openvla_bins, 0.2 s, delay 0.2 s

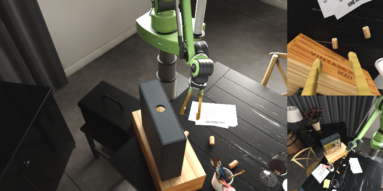R 227 91 1255, -11 83 55, 91 31 -27, 64. Camera 1186, -4 -65 -76

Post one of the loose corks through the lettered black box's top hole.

126 142 140 126 131 133 170
